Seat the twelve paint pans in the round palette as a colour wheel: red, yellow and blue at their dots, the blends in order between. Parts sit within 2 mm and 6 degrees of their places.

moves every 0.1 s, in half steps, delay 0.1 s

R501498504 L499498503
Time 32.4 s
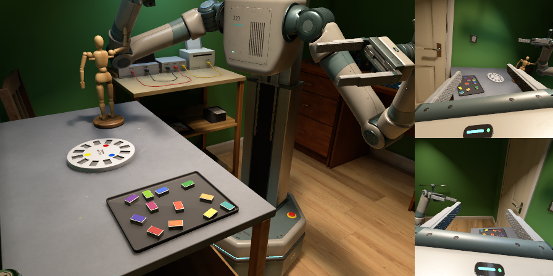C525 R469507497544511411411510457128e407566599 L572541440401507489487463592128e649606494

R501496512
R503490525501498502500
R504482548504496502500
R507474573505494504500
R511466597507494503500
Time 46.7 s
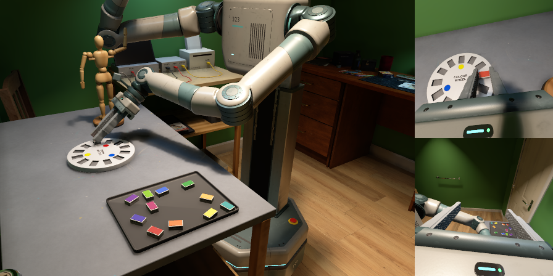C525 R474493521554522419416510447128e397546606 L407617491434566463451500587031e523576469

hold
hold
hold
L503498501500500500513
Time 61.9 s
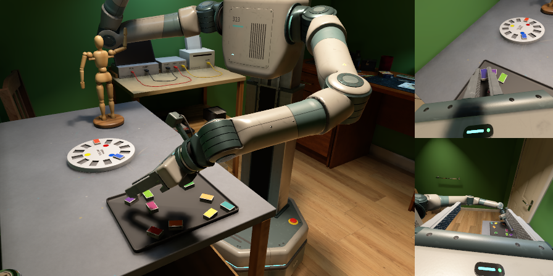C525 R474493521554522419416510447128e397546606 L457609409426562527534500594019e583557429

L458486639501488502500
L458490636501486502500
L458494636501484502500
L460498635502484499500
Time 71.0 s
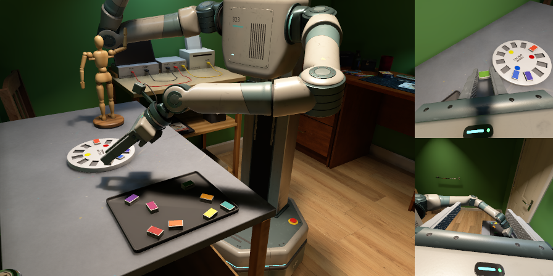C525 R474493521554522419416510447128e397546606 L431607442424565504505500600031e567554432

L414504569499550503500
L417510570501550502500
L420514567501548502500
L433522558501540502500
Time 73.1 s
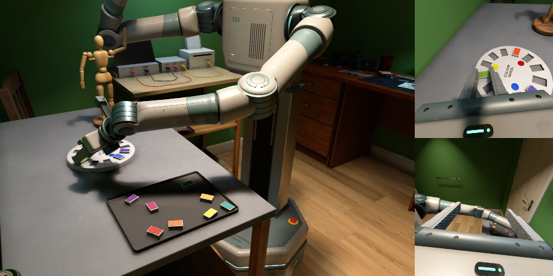C525 R474493521554522419416510447128e397546606 L407618461434564539551500586031e535564451

hold
hold
L504498502500500500513
hold
hold
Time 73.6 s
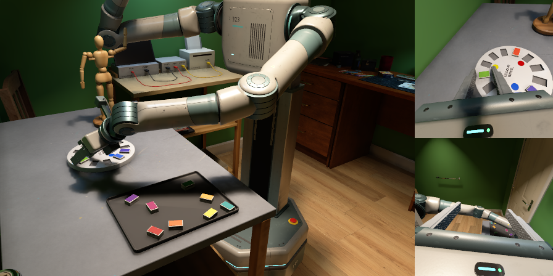C525 R474493521554522419416510447128e397546606 L407618461434564539551500586044e535564451

hold
L502488499
L502472499
L510454493
L522444482
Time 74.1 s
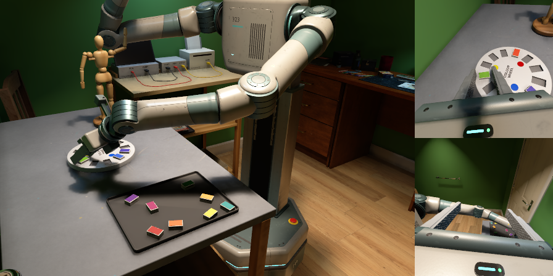C525 R474493521554522419416510447128e397546606 L407617461434564539551500586044e535563450

L543448463500502500500
L565456440501502502500
L583466423501504502500
L595476412
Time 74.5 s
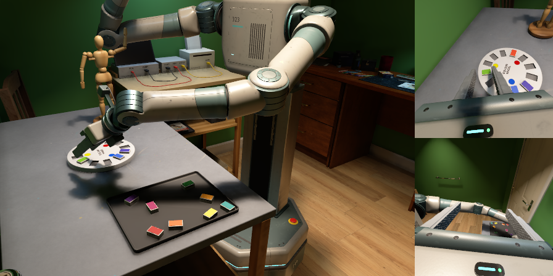C525 R474493521554522419416510447128e397546606 L413609455434564539551500586044e540559445

L600484409501504502497
L600488409501504502500
L601494408
L601500408500504500500
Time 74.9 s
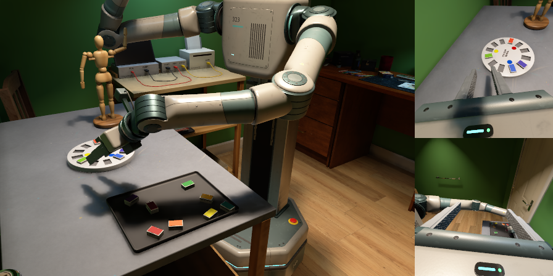C525 R474493521554522419416510447128e397546606 L428607440434563541553500585041e553559438

L600506409500504500500
L598512410501504502500
L590518416501504502500
L579526428
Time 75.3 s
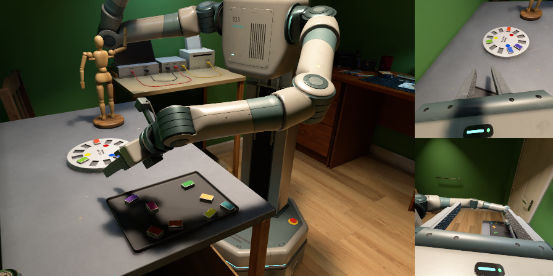C525 R474493521554522419416510447128e397546606 L443608426435563542554500584041e564560434

L560528446
L541530464
L524524481
hold
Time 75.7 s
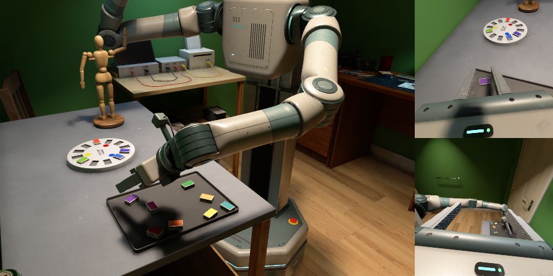C525 R474493521554522419416510447128e397546606 L453613417435563543555500583041e568562434

hold
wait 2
L502508499
L502520499
L502528499
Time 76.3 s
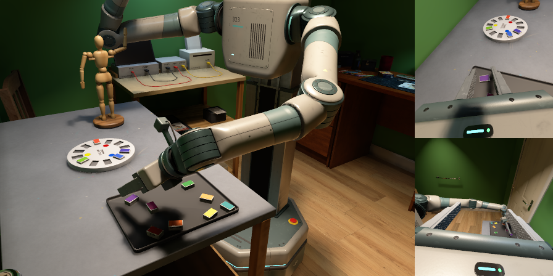C525 R474493521554522419416510447128e397546606 L453614416435563543555500583041e568562434

L503530501
L501524502
L503518501
L503510501
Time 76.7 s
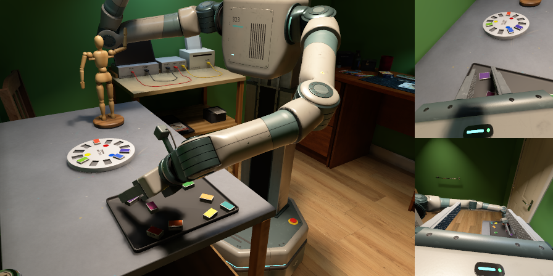C525 R474493521554522419416510447128e397546606 L453619416435563543555500583041e567565435

hold
hold
L501498502500500500484
hold
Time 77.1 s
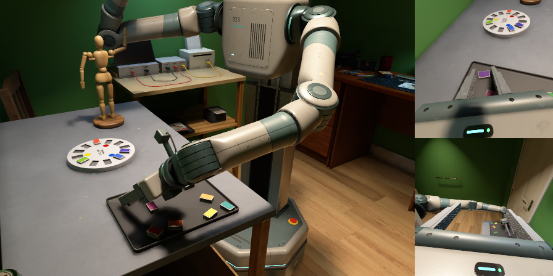C525 R474493521554522419416510447128e397546606 L453620416435563543555500583041e567565435

hold
hold
L501498502500500500493
L503498501500500500504
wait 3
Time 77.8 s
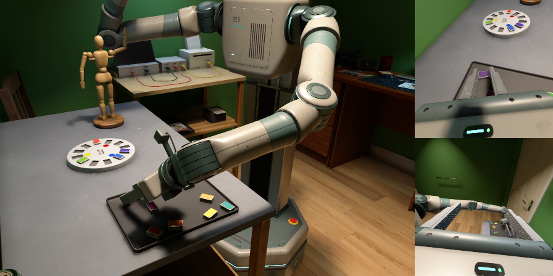C525 R474493521554522419416510447128e397546606 L453620416435563543555500583031e566565435

L502498503
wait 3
L503480501
L502460503500502500500
L498442518500506500500
L491438540500512500500
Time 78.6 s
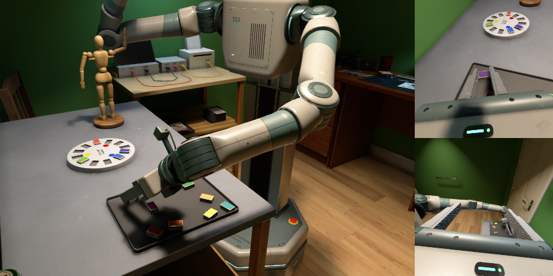C525 R474493521554522419416510447128e397546606 L453617416435563543556500583031e567564435

L482446573500522500500e479474498
L474452603500532500500e462476505
L466464626500536500500
L465474636500536500500
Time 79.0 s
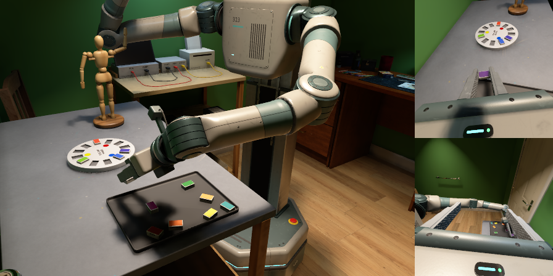C525 R474493521554522419416510447128e397546606 L450609427441563550565500576031e566560434

L463482640501534502500
L464488642501532502500
L464494642501530502500
L465500639500526500500
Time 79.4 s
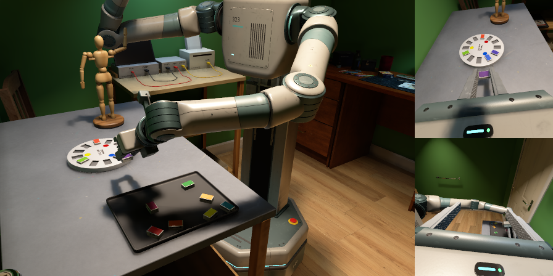C525 R474493521554522419416510447128e397546606 L444607449451563560578500563031e558560436

L465504639500522500500
L464508637500518500500
L466514630500514500500
L468518619500510500500
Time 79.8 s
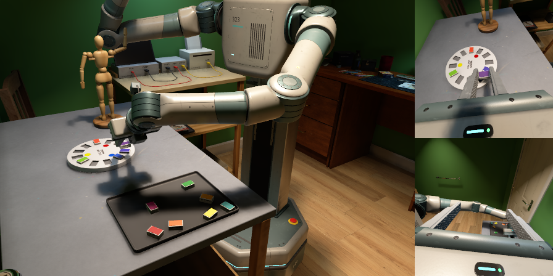C525 R474493521554522419416510447128e397546606 L438608470459563566585500553031e551562440

L477524596501508502500
L483528570
L491530543
L498524521
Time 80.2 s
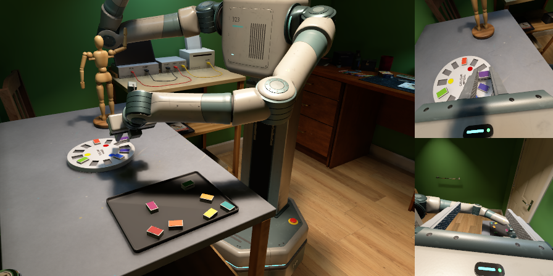C525 R474493521554522419416510447128e397546606 L433612485462563568587500549031e545565445

L500514507500500500500
hold
hold
hold
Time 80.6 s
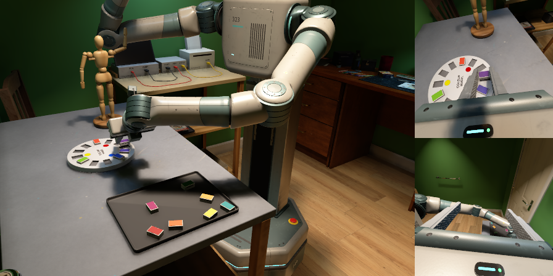C525 R474493521554522419416510447128e397546606 L433615487462563568587500549031e544567446

hold
L503498501
L503500498
L502504496
L503508498
L502510499
L503510501
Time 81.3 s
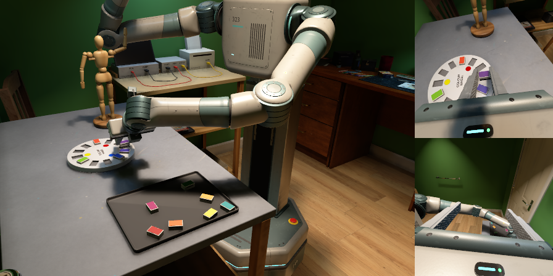C525 R474493521554522419416510447128e397546606 L433616486462563568587500549031e544567446

L503510501
L503512501
L503510501
hold
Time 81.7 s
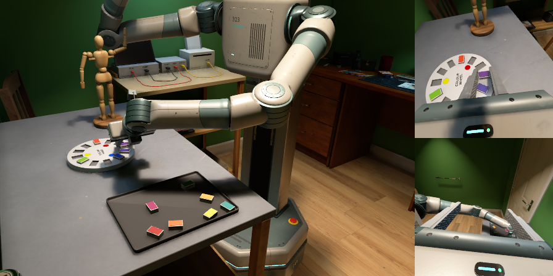C525 R474493521554522419416510447128e397546606 L433618487462563568587500549031e544568447

hold
hold
L504498499500500500513
hold
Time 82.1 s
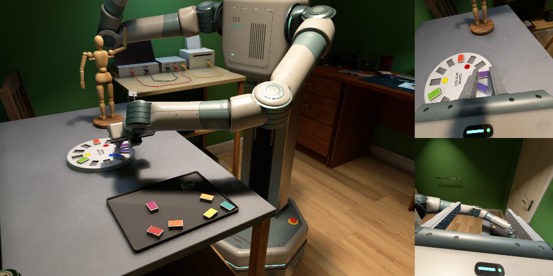C525 R474493521554522419416510447128e397546606 L433618487462563568587500549031e544569447

hold
L503498501
L503488501
L501470502
L508454494
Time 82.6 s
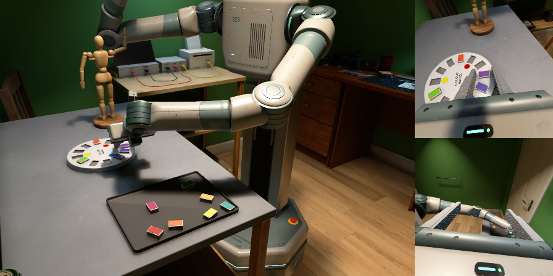C525 R474493521554522419416510447128e397546606 L433618486462563568587500549044e544569447

L522446482
L544450462500498500500
L567458442
L586468424499498498500e577476454
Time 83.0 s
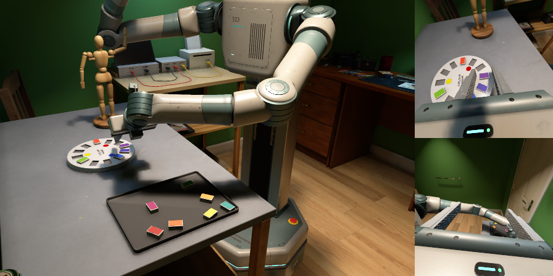C525 R474493521554522419416510447128e397546606 L435611484462563568587500549044e547565444

L596478414499498498500
L600484409497496499497
L601490408
L603492407497494499500
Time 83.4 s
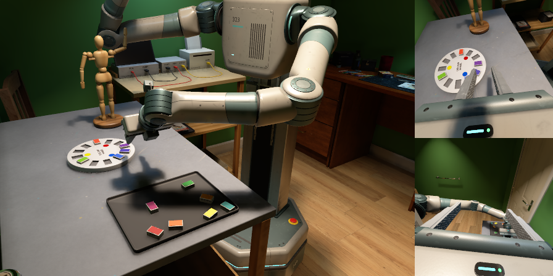C525 R474493521554522419416510447128e397546606 L449607471461563566586500551041e560562436

L603496407499494498500
L604500408499492498500
L603506409498492497500
L601510408498490497500
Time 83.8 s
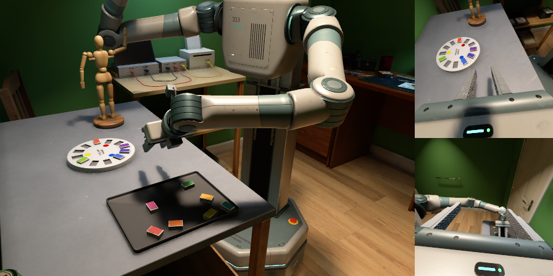C525 R474493521554522419416510447128e397546606 L464607457458564564584501554041e576561432

L598512410496490498500
L593518416496490498500
L581524427496492498500
L562526445498494497500
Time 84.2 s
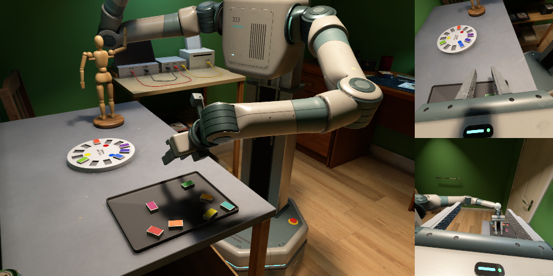C525 R474493521554522419416510447128e397546606 L480609442456566561581501558041e590560430

L541528464499496498500e522500500
L524522481e510500500
Le503500501
L506506498
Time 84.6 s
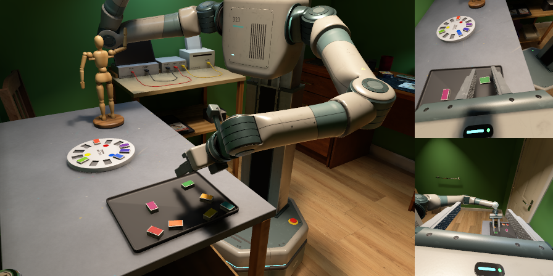C525 R474493521554522419416510447128e397546606 L488613435455567559579500561041e596561430

hold
hold
hold
L500508500
L499520498
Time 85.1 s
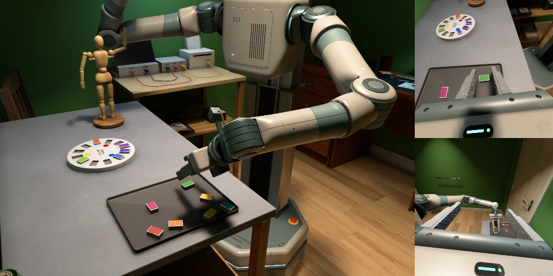C525 R474493521554522419416510447128e397546606 L488614434455567559579500561041e597561430

L499528498
L500530500
L500524500
L501518502
